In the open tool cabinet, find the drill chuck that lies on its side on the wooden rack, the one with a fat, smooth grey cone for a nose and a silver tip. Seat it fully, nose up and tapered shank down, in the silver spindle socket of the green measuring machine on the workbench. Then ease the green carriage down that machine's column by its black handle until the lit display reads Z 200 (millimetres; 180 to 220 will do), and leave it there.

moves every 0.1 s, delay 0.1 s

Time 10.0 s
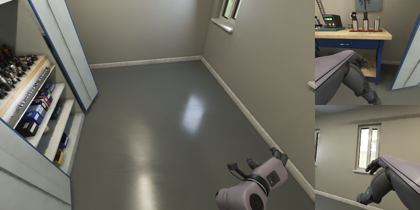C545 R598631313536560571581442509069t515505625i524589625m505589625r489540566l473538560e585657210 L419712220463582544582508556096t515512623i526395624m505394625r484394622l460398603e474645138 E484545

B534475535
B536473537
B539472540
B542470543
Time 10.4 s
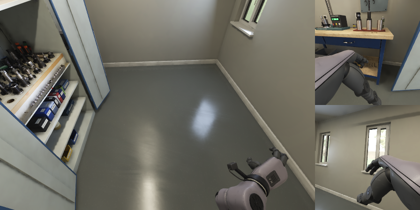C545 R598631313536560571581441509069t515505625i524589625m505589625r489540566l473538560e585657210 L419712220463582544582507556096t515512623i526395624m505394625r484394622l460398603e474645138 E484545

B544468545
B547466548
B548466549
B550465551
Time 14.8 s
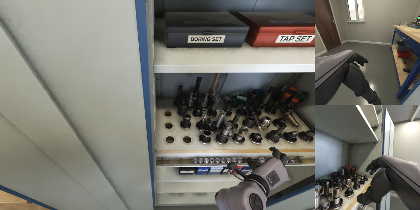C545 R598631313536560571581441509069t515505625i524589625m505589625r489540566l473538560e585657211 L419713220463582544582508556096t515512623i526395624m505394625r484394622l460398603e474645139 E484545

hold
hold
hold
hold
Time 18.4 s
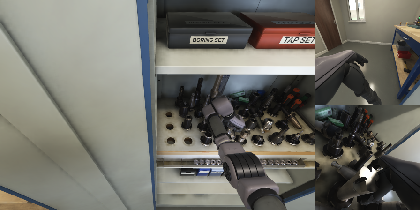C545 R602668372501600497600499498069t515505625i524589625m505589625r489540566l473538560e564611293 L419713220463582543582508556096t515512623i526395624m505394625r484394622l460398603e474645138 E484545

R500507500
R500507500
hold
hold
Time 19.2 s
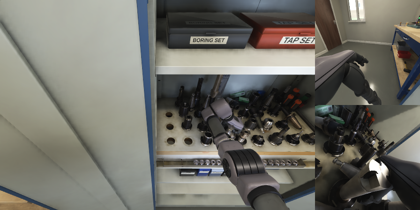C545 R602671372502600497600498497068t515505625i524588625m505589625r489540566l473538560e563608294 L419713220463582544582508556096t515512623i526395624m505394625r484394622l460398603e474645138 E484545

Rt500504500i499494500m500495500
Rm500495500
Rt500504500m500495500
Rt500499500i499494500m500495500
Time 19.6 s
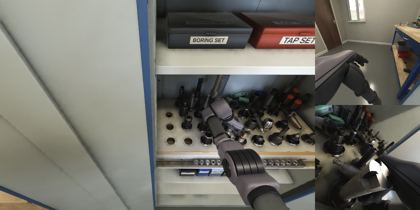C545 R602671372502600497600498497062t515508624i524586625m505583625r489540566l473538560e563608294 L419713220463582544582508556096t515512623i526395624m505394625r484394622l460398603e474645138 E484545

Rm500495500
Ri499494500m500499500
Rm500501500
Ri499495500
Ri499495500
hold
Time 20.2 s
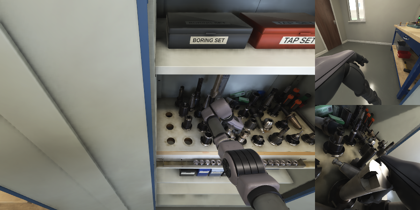C545 R602671372502600497600498497060t515507625i524582625m505582625r489540566l473538560e563608294 L420713220463582544582508556096t515512623i526395624m505394625r484394622l460398603e474645138 E484545

Ri500500501m500499500
Rt501517499i499493500m500492498r500500499l500500498
Rt502535494i499484498m500483496r500500497l500500497
Rt504545488i498477495m500479494
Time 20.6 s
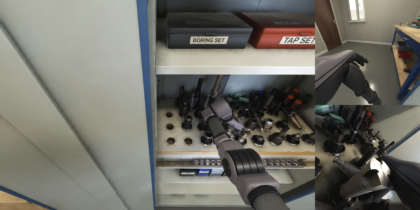C545 R602672372501600497600499497052t515512624i524581626m505576624r489540565l473538558e563608294 L419712220463582544582508556096t515512623i526395624m505394625r484394622l460398603e474645138 E484545

R500500500500500499500i498475495m500484495r500500497l500500497
Rt504545486i498471493m500480494r500500497
Rr500500497l500500498
Rr500500497l500500498
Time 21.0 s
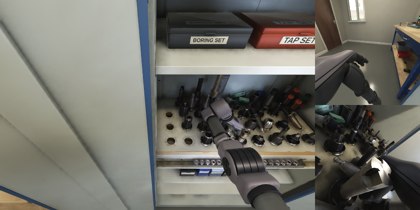C545 R602672372501600496600499497050t515513624i524580626m505575624r489540561l473538555e563607295 L419712220463582544582508556096t515512623i526395624m505394625r484394622l460398603e474645138 E484545

hold
Rr500501497l500501498
R501499500
R501495500
R501489500r500501499l500501498
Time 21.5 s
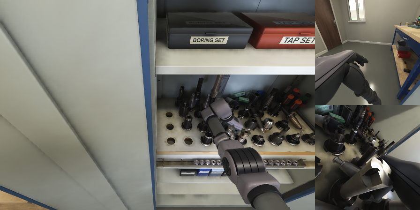C545 R602672372501600496600499497050t514513625i524580626m505575625r488541557l473538553e563607295 L419712220463582544582508556096t515512623i526395624m505394625r484394622l460398603e474645138 E484545

R501476501
R502463504
R503452505502499499500t506545485m500481494r500501499l500501500
R503443503501498498500
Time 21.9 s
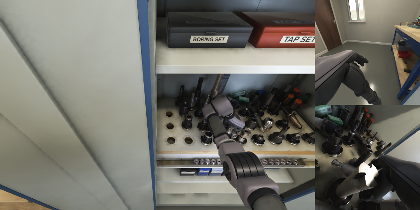C545 R602663371501600495600499498050t513513625i524581626m505575625r488542556l472539551e565612293 L419712220463582543582508556096t515512623i526395624m505394625r484394622l460398603e474644139 E484545

R503442500500495495500
R503444498499490493500
R502448493498485490500
R502451489497481487500
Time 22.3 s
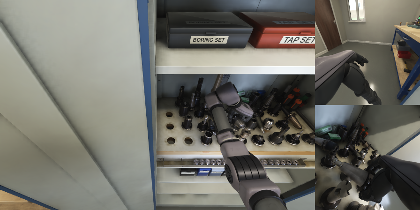C545 R603641370510599494599491509050t514513624i524581626m505575625r488543556l472540551e566616290 L419712220463582543582508556096t515512623i526395624m505394625r484394622l460398603e474645138 E484545

R498460486497480485500
R494469485497479485500
R489480483497479486500
R487486480497479485500
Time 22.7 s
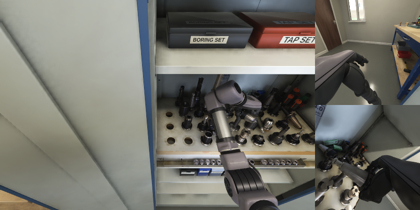C545 R602627363533594496587471539050t514512624i523580626m505575625r488543556l472540551e566628282 L419712220462582543582508556096t515512623i526395624m505394625r484394622l460398603e474645139 E484545

R487490479497480485500
R487491479497479485500
R488490480497479486500
R488490480496480486500
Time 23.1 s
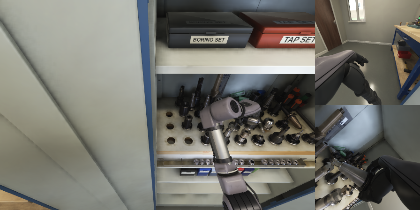C545 R598625355551586503566458563050t514511624i523579626m505574624r488543556l472540551e566639272 L419712220462582543582508556096t515512623i526395624m505394625r484394622l460398603e474645139 E484545

R487490479496480486500
R487491479497479486500
R488491479497479486500t505547485i498474493m500484495
R489491479497480486500
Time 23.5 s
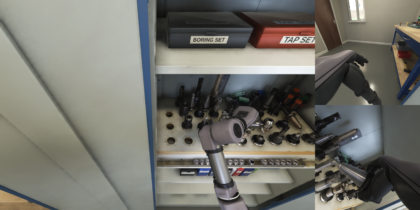C545 R593622346566573517532452581050t515511624i523579626m505573624r488543556l472540551e566649257 L419712220462582543582508556096t515512623i526395624m505394625r484394622l460398603e474645139 E484545

R489491479497480486500
R489492479496480487500
R491493483497484490500
R494493489498489493500
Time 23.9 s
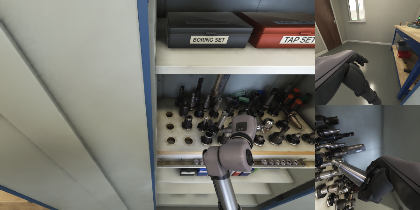C545 R588619335573558537491454589050t516511624i523579626m505573624r488543556l472540551e569657239 L419712220462582543582508556096t515512623i526395624m505394625r484394622l460398603e474645139 E484545

R497494495499494496500
hold
hold
Rt502547485m500485496
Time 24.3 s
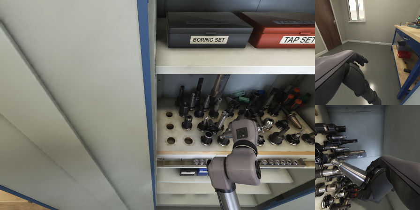C545 R587618333573554542482457588050t517511624i523579626m505573624r488543556l472540551e570657237 L419712220463582543582508556096t515512623i526395624m505394625r484394622l460398603e474645138 E484545

hold
hold
R500497501500500501500
R500496502
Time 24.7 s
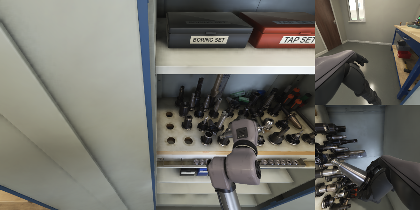C545 R587618333573554542482456588050t516511624i523579626m505573624r488543556l472540551e570657237 L419712220463582543582508556096t515512623i526395624m505394625r484394622l460398603e474645139 E484545

hold
Rt501547485
hold
hold
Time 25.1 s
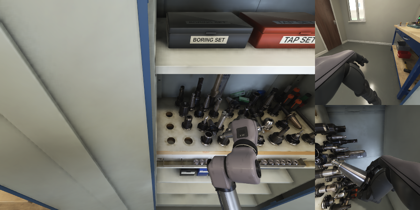C545 R587618334573554542482456588050t515511624i523579626m505573625r488543556l472540551e570657237 L419712220463582543582508556096t515512623i526395624m505394625r484394622l460398603e474645138 E484545

B500501500
B499504499
B498509499
B498514498
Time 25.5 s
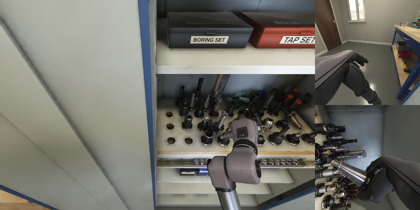C545 R587618334573554542482456588050t515511624i523579626m505573625r488543556l472540551e570657237 L419713220463582543582508556096t515512623i526395624m505394625r484394622l460398603e474645138 E484545

B497519498
B496523497
R499497500 B496527496
B495531496
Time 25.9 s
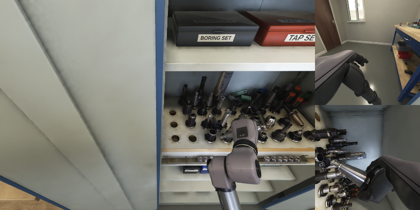C545 R587618334573554542482456588050t515511624i523579626m505573625r488543556l472540551e571657238 L419712220462582543582508556096t515512623i526395624m505394625r484394622l460398603e475645139 E484545

B494536495
B494540495
B493543494
B492547494
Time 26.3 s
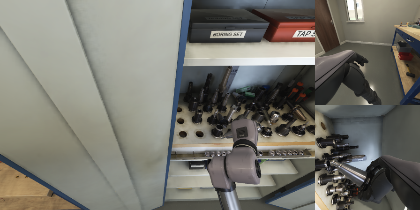C545 R587618334573554542482457588050t515511624i523579626m505573625r488543556l472540551e572657238 L419712220462582543582508557096t515512623i526395624m505394625r484394622l460398603e476645140 E484545

B492550493
B492554493
B491558492
B490561492
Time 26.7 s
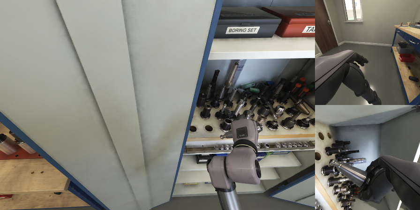C545 R587618334573554542482456588050t515511624i523579626m505573625r488543556l472540551e570657237 L419713220462582543582508557096t515512623i526395624m505394625r484394622l460398603e474645138 E484545

B490562491
B490564491
B490567491
B489570491
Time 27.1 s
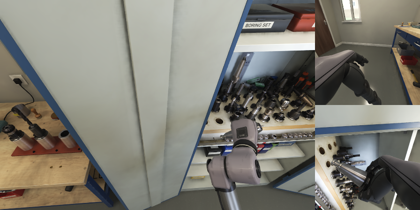C545 R587618334573554542482456588050t515511624i523579626m505573625r488543556l472540551e573657239 L420713220463582543582508557096t515512623i526395624m505394625r484394622l460398603e477645140 E484545

B489570491
B489571490
B489571490
B488574490
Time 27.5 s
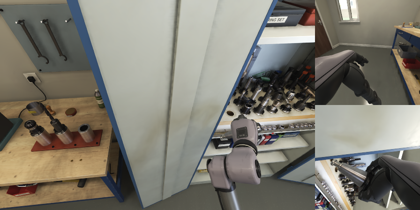C545 R587618334573554542482456588050t514511624i523579626m505573625r488543556l472540551e570657237 L420713220463582543582508557096t515512623i526395624m505394625r484394622l460398603e474645138 E484545

B488573490
B489573490
B489572490
B489573490
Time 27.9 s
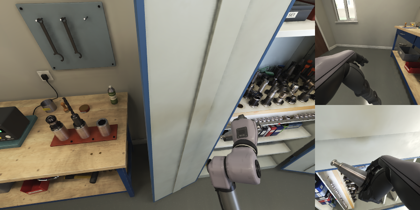C545 R587618334573554542482456588050t514511624i523579626m505573625r488543556l472540551e570657237 L419713220463582543582508556096t515512623i526395624m505394625r484394622l460398603e474645138 E484545

B489573491
B489572491
B489569491
B489567491
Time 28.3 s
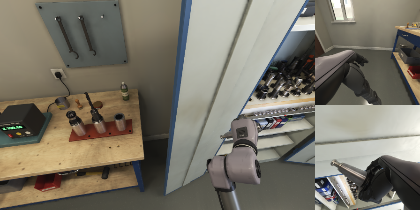C545 R587618334573555542482456588050t514511624i523579626m505573625r488543556l472540551e573657239 L419712220462582543582508556096t515512623i526395624m505394625r484394622l460398603e478645140 E484545

B489565491
B490564491
B491561491
B491560492
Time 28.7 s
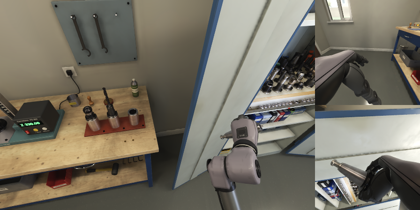C545 R587618334573554542482456588050t514511624i523579626m505573625r488543556l472540551e570657237 L419712220462582543582508556096t515512623i526395624m505394625r484394622l460398603e474645139 E484545

B491555493
B491552493
B492550493
B493545494
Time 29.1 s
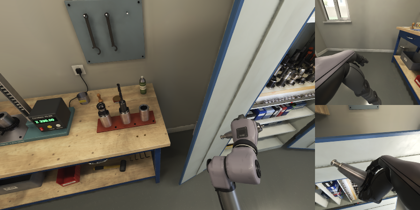C545 R587618334573555542482457588050t514511624i523579626m505573625r488543556l472540551e570657237 L419712220462582543582508556096t515512623i526395624m505394625r484394622l460398603e474645139 E484545

B494542495
B494538495
B494534495
B495530496
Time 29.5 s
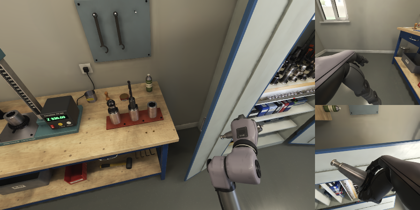C545 R587618334573555542482456588050t514511624i523579626m505573625r488543556l472540551e571657238 L419712220462582543582508556096t515512623i526395624m505394625r484394622l460398603e476645139 E484545

B496525497
B497520497
B497516497
B498511498
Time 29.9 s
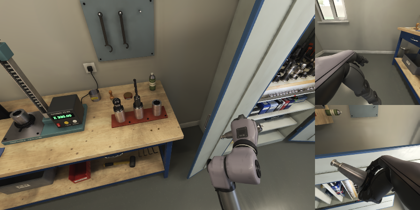C545 R587618334573554542482456588050t514511624i523579626m505573625r488543556l472540551e570657237 L419712220463582543582508556096t515512623i526395624m505394625r484394622l460398603e474645138 E484545

B499507499
hold
hold
hold
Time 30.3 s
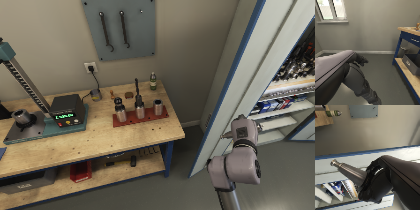C545 R587618334573554542482456588050t514511624i523579626m505573625r488543556l472540551e570657237 L419712220463582543582508556096t515512623i526395624m505394625r484394622l460398603e474645138 E484545

hold
hold
hold
B504503504
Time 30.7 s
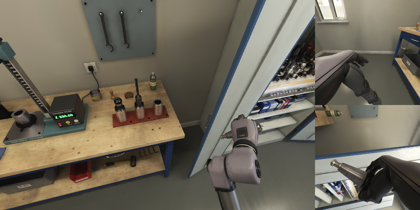C545 R587618334573554542482456588050t514511624i523579626m505573625r488543556l472540551e570657237 L419712220463582543582508556096t515512623i526395624m505394625r484394622l460398603e474645139 E484545

B510507510
B516512517
B522517524
B529521530
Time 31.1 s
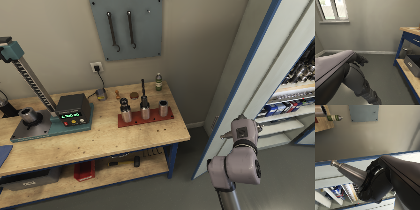C545 R587618334573554542482457588050t514511624i523579626m505573625r488543556l472540551e570657237 L420713220463582543582508556096t515512623i526395624m505394625r484394622l460398603e474645139 E484545

B534525536
B538529541
B543533546
B547537551
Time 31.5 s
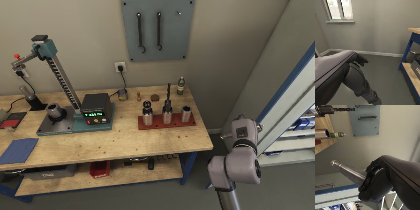C545 R587618334573554542482457588050t514511624i523579626m505573625r488543556l472540551e573657234 L420713219463582543582508556096t515512623i526395624m505394625r484394622l460398603e475644137 E484545

B549539554
B551541556
B554543559
B555543559
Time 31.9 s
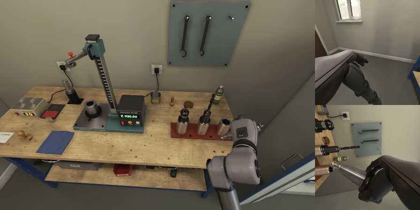C545 R587618334573554542482457588050t514511624i523579626m505573625r488543555l472540551e573657233 L420713219463582543582508556096t515512623i526395624m505394625r484394622l460398603e475644137 E484545

B555543559
B555544561
B553543559
B552541556
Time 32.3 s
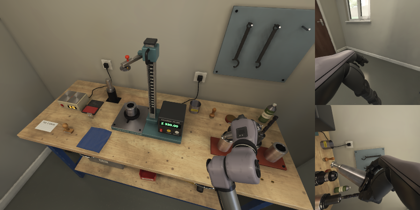C545 R587618334573554542482456588050t514511624i523579626m505573625r488543556l472540551e569657237 L419712220462582544582508556096t515512623i526395624m505394625r484394622l460398603e474645138 E484545

B551540555
B547537551
B543534547
B540531543
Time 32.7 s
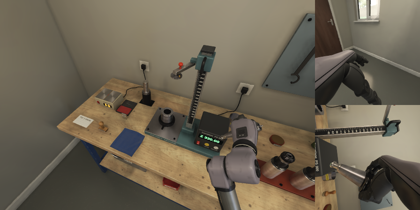C545 R587618334573554542482457588050t514511624i523579626m505573625r488543556l472540551e573657234 L419712220463582544582508556096t515512623i526395624m505394625r484394622l460398603e475645137 E484545

B535526538
B531522533
Rt505547485m500486496 B525518526
B518514519
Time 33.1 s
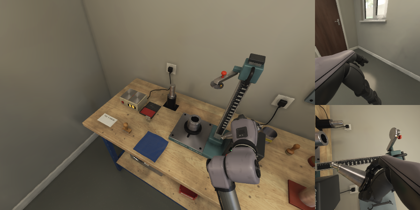C545 R587618334573554542482456588050t514511624i523579626m505573625r488543556l472540551e569657237 L419712220463582544582508556096t515512623i526395624m505394625r484394622l460398603e474645138 E484545

B512510513
B506505507
hold
hold
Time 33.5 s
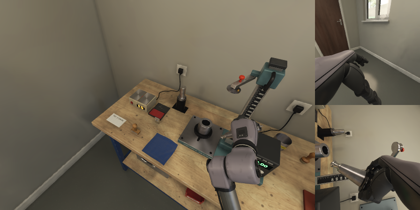C545 R587618334573554542482456588050t515512624i523579626m505573625r488543555l472540551e570657237 L419712220463582543582508556096t515512623i526395624m505394625r484394622l460398603e474645138 E484545

hold
hold
R499497502500500500500
R496499510499498497500
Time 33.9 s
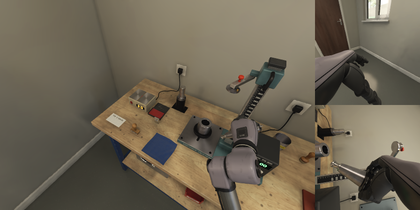C545 R587618334573554542482456588050t515511624i523579626m505573625r488543555l472540551e570657237 L419712220463582543582508556096t515512623i526395624m505394625r484394622l460398603e474645138 E484545

R492503520498497494500
R488506533497495490500
R486509542496494486500
R484510546496493485500
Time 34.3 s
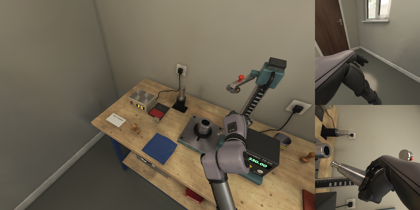C545 R583622347578545544470465589049t516512624i523579626m505573625r488543555l472540551e565656242 L419712220462582543582508556096t515512623i526395624m505394625r484394622l460398603e474645139 E484545

R484511546495492485500t502546485
R484510545495492485500
R484511546496493485500
R484510546496493485500
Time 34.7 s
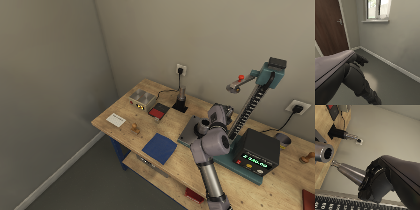C545 R576628367582529550454480587049t516512624i523580626m505573625r488543556l472540551e559652252 L419712220463582543582508556096t515512623i526395624m505394625r484394622l460398603e474645139 E484545

R485509544496492486500
R488507537496493488500
R493503526498495492500
R497500513499497496500
